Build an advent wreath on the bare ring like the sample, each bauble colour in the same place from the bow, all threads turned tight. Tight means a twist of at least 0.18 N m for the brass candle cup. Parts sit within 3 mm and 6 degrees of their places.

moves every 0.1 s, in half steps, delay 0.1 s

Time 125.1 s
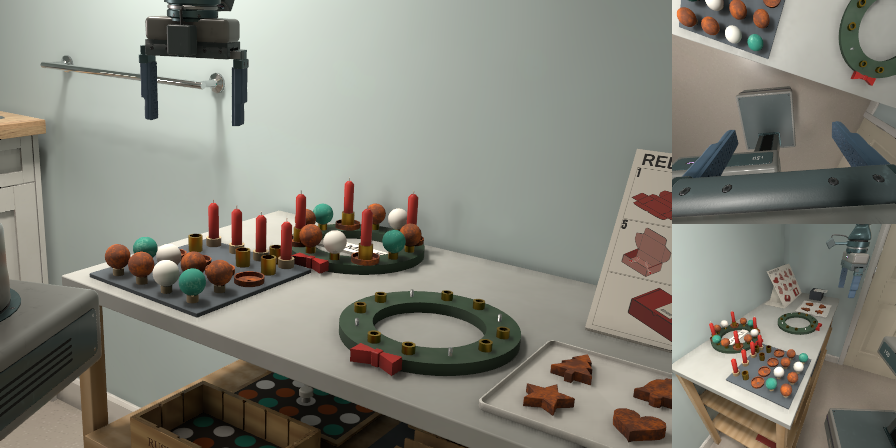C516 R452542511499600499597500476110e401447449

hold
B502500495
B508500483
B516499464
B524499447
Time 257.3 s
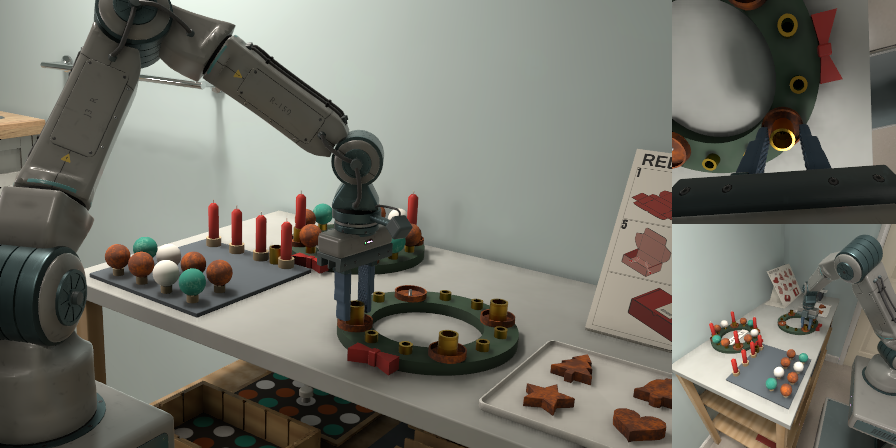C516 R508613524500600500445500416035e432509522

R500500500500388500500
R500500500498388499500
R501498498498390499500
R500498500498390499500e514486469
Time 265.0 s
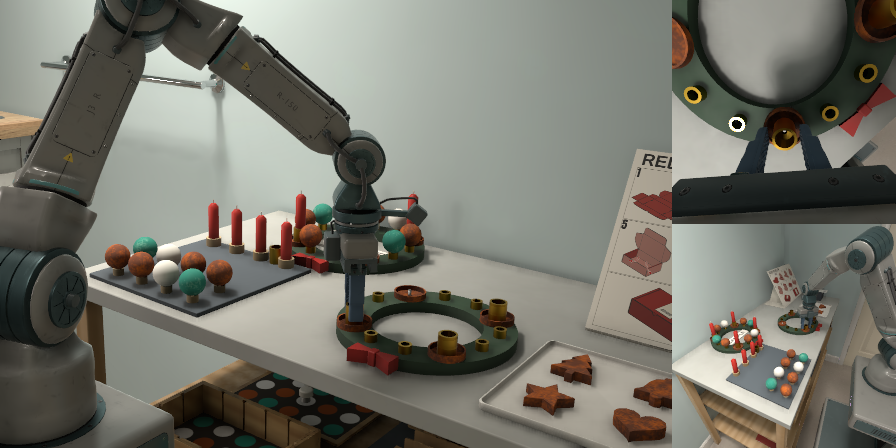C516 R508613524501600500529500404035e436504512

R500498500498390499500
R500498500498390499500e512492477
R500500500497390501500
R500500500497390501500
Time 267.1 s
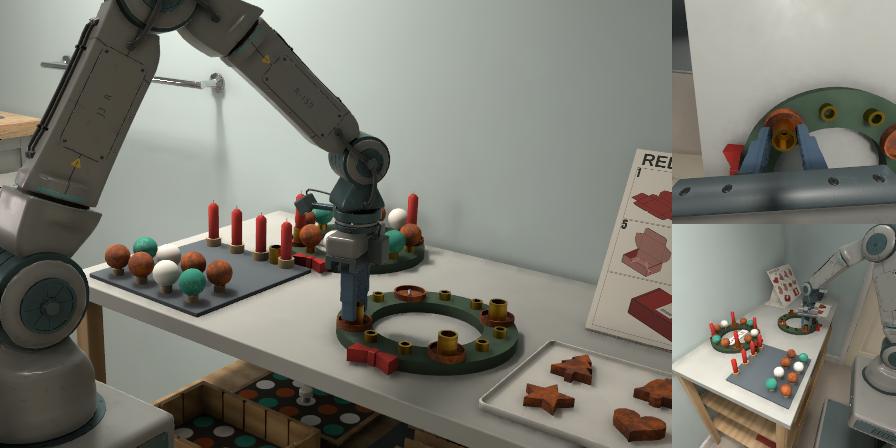C516 R508613524500600500543500590030e443500496

hold
R500500500500500500495
hold
R500500500500500500495
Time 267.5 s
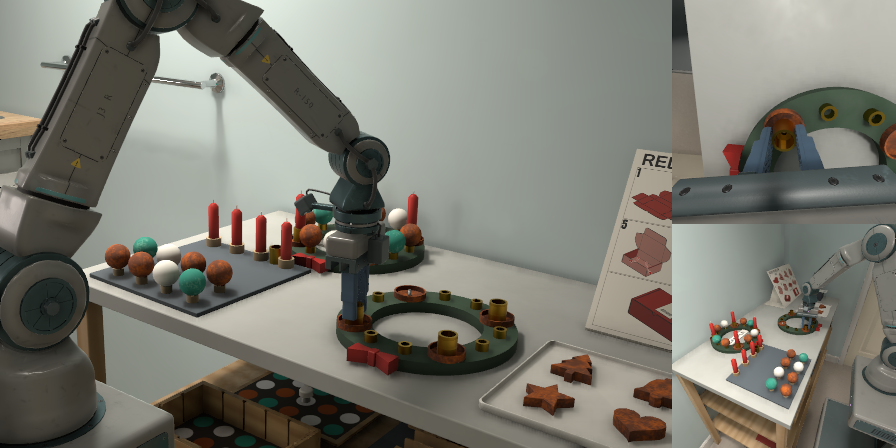C516 R508613524500600500543500590024e443500496

R500500500500504500504
R500500500500536500500
R500500500502576501500
R500500500502602501500
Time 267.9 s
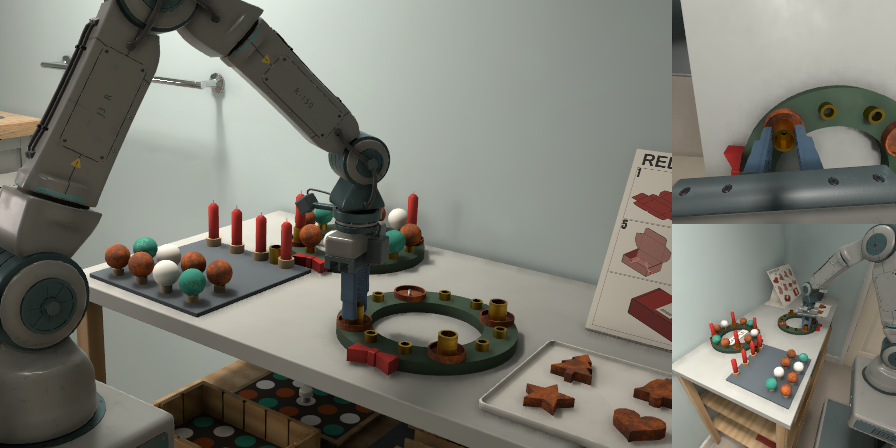C516 R508613524500600500557500582024e443500498

R500500500502610501500
R500500500503612499500
R500500500503612499500
R500500500503610499500e484506527
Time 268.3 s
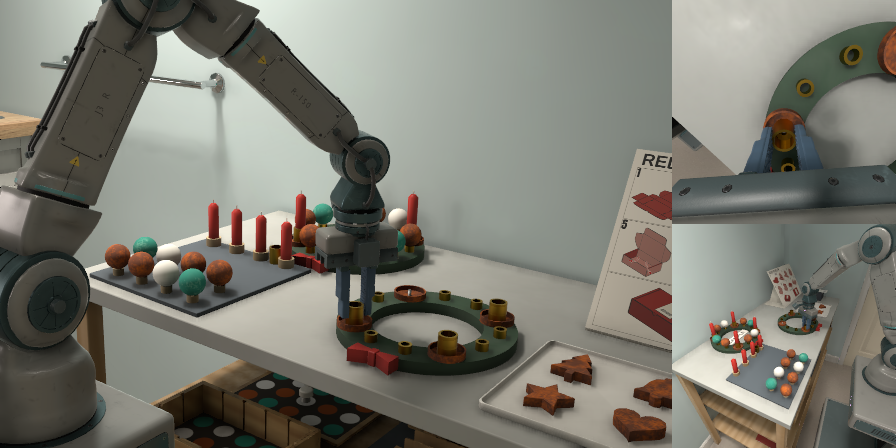C516 R508613524500600499598500519024e441501502

R500500500503610499500
R500500500503612499500
R500500500503612499500
R498500499501610498500
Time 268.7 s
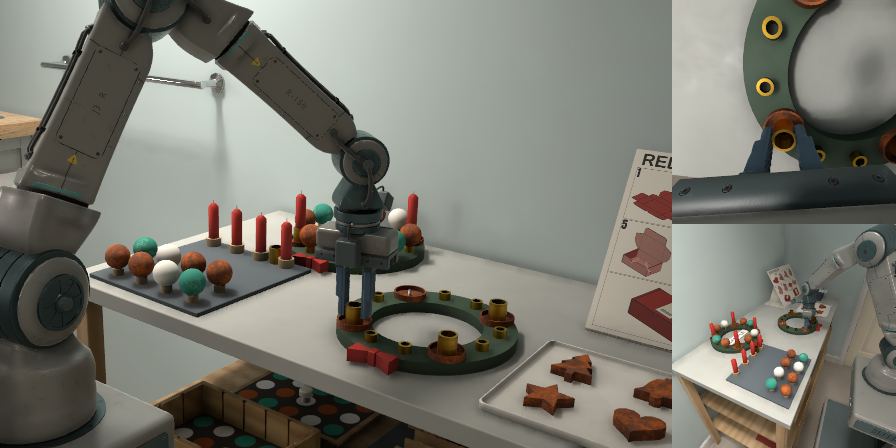C516 R508613524500600500582500443024e438503508

R498500499500610500500e482512534
R498500499500610500500
R498500499502612501500
R498500499502612501500e482518541
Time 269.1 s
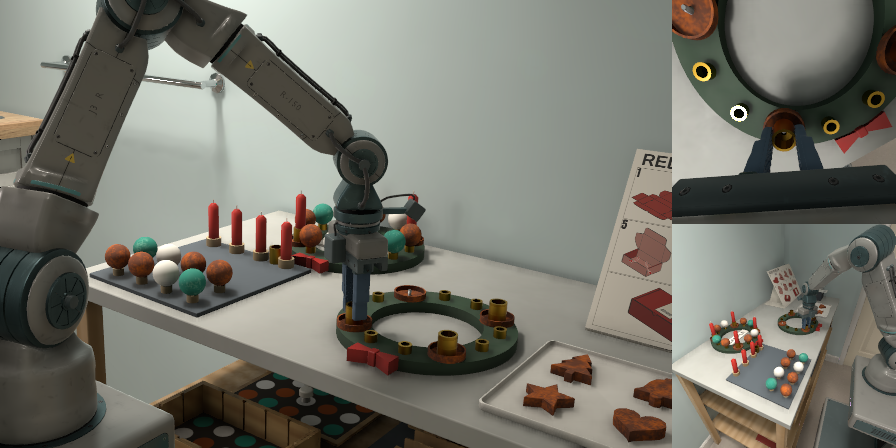C516 R508613524500600500519500402024e435506515

R497500501502610501500
R497500501500610500500
R497500501500610500500
R497500501502610501500
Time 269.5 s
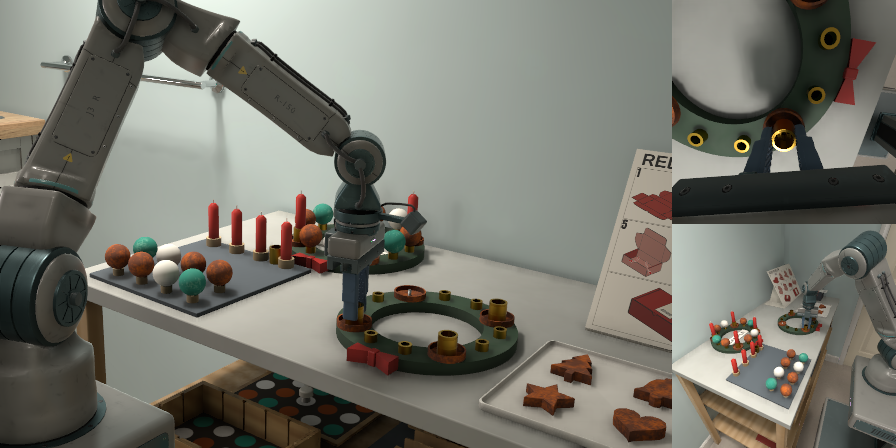C516 R508613524500600500444500417024e431510523

R497500501503610499500e484532546
R497500501503612499500
R497500501500612500500
R498500499500610500500
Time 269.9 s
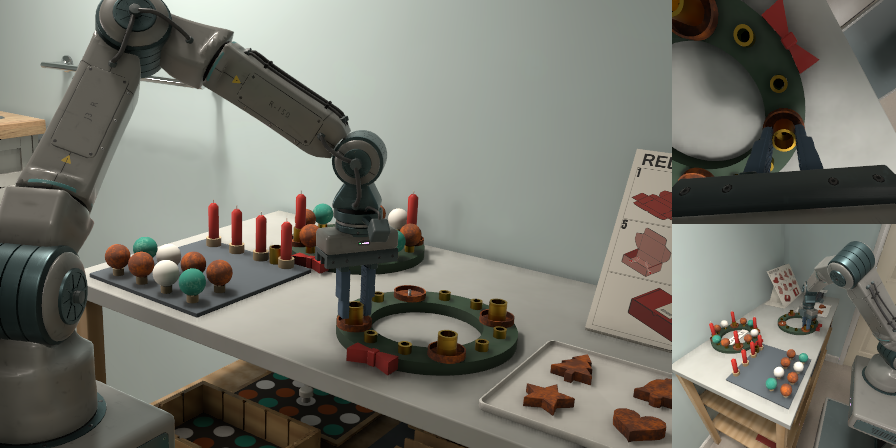C516 R508613524500600500402500482024e428517533

R498500499500608500500
R498500499500576500500e490532532
R498500499500534500500
hold
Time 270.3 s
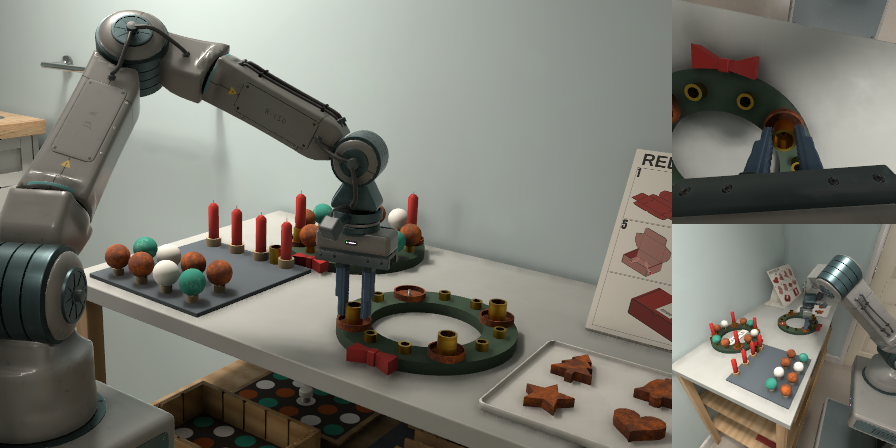C516 R508613524500600500410500543024e427523539

hold
R500500500500498500511
hold
R500500500
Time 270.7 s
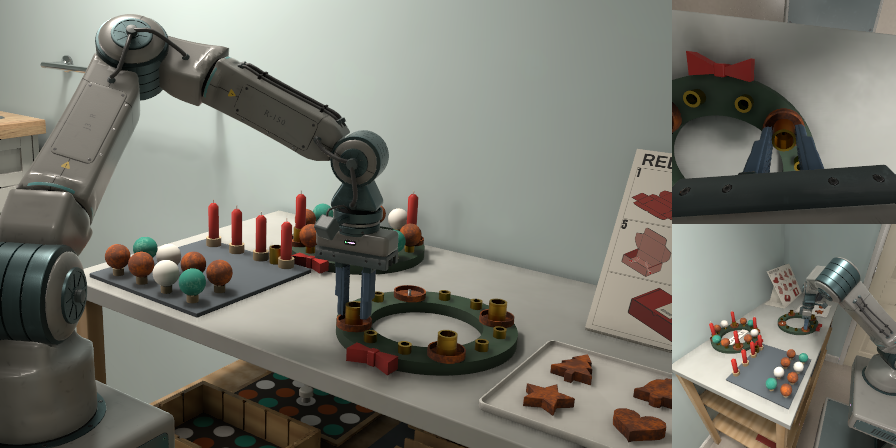C516 R508613524500600500410500543035e427523539

hold
R498500499500484500500
R500500500500444500500
R501500498500408500500
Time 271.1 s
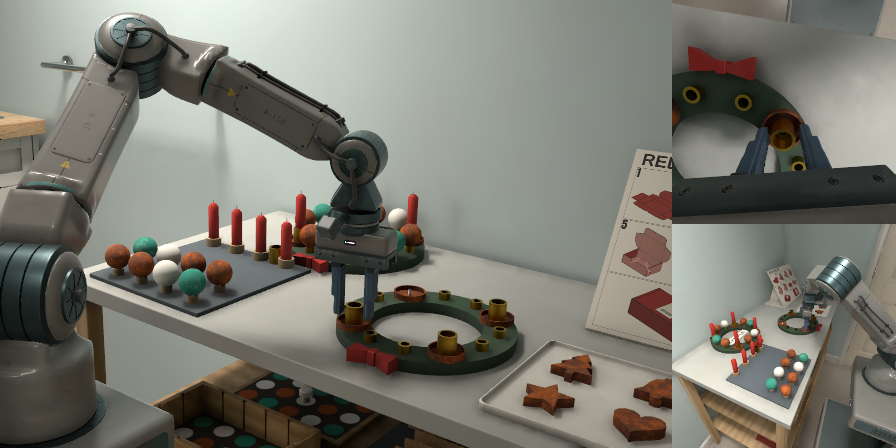C516 R508613524500600500404500528035e427521537

R501498498500392500500e510462460
R500498500500390500500
R500500500498390499500
R500500500498388499500
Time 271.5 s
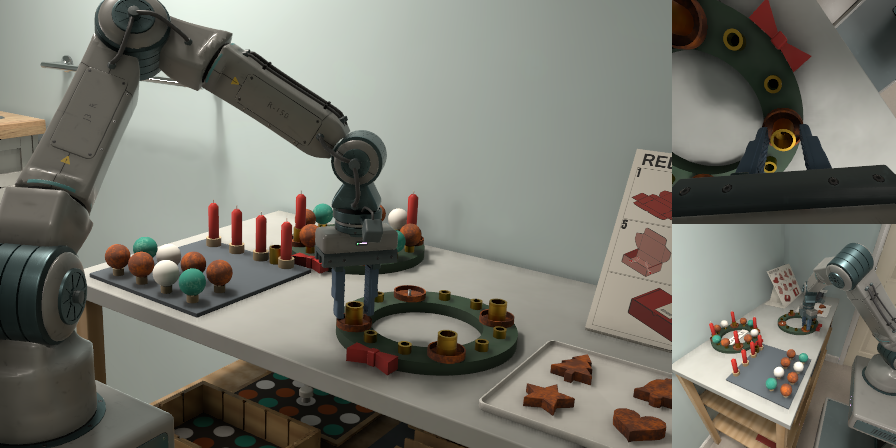C516 R508613524500600500412500453035e430514528

R500498500500388500500
R500498500500390500500e516474458
R501500498500390500500
R499500502498390499500
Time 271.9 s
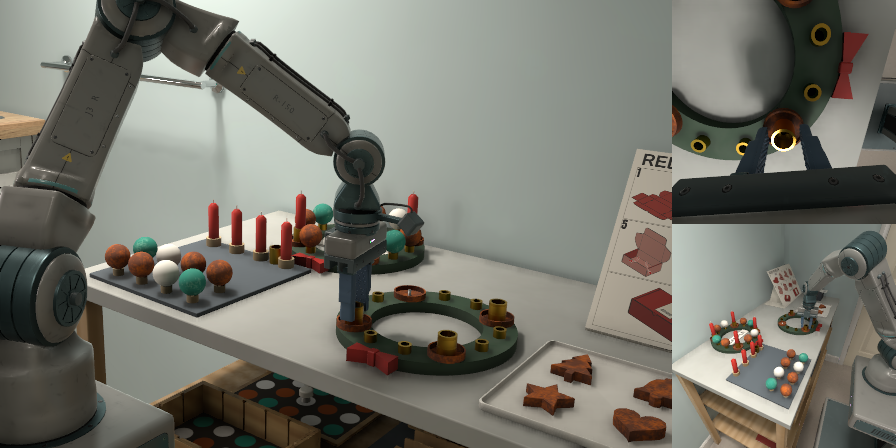C516 R508613524500600500471500404035e433508519

R500498500498390499500
R500500500498390499500
R501500498499390502500e516488470
R500500500499390502500
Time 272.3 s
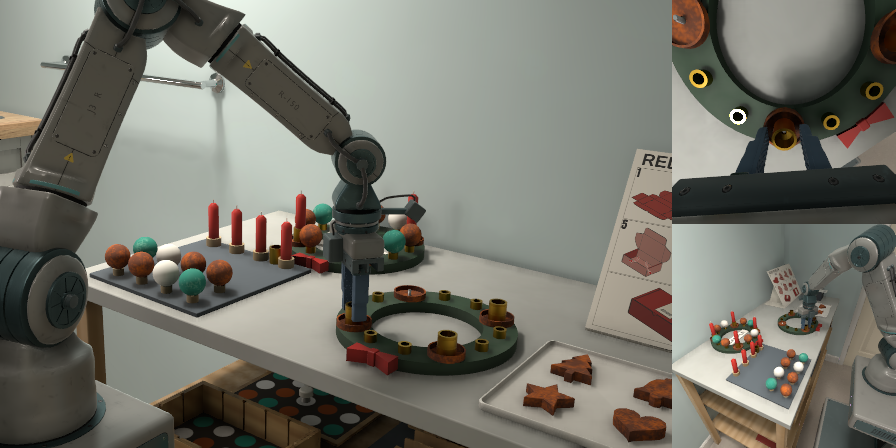C516 R508613524500600500547500412035e436504511

R500500500498390499500
R500498500498390499500
R500498500498388499500
R502500501500388500500
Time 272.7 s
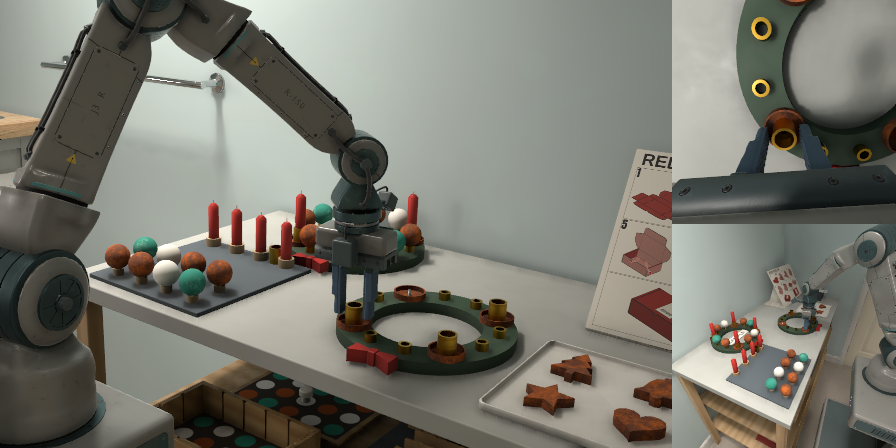C516 R508613524500600500596500471035e439502504

R500500500500390500500
R501500498498390499500e510496480
R500500500498390499500
R500500500497390501500
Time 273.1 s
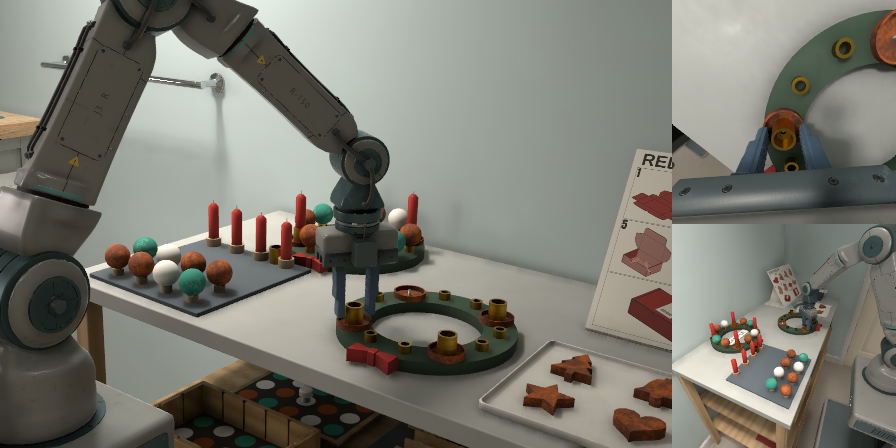C516 R508613524500600500588500547035e442501500

R500500500497390501500
R500500500500406500500
R500500500500446500500
R500500500500482500500
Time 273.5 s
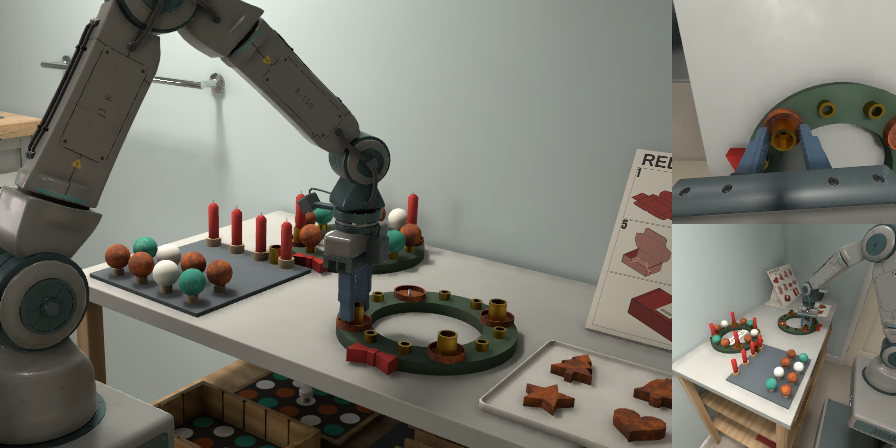C516 R508613524500600500544500590035e444500496

hold
hold
R501498498500500500495
hold
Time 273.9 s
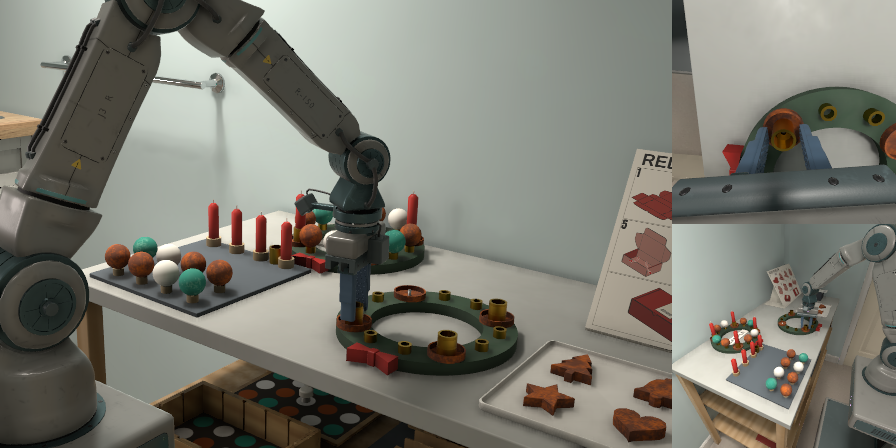C516 R508613524500600500543500590030e444500496

R500500500500500500495
hold
R500500500500500500495
hold
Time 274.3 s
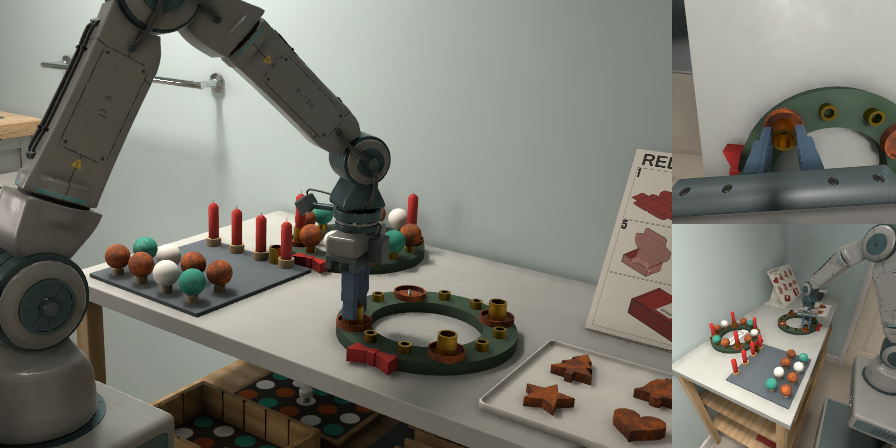C516 R508613524500600499543500590024e444500496

R500500500500500500495
R500500500500500500504
R500500500500516500500
R500500500503558499500
R500500500503594499500e488502521
R500500500503608499500
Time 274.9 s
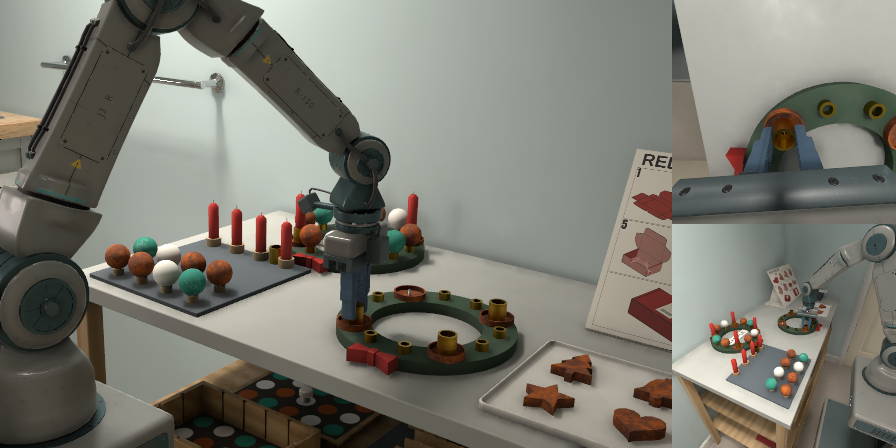C516 R508613524500600500565500576024e443501498

R500500500503610499500
R500500500503612499500
R500500500503612499500
R500500500503610499500
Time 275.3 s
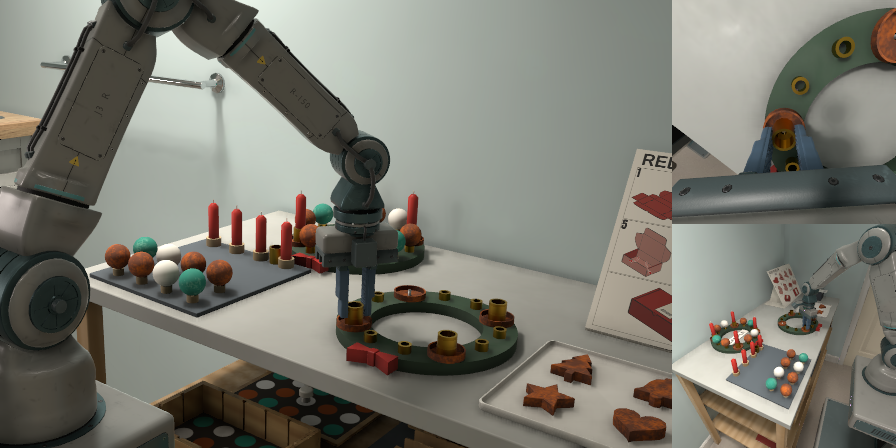C516 R508613524500600499600500508024e440501503

R500500500503610499500e484508530
R500500500503612499500
R500500500501612498500
R500500500500612500500
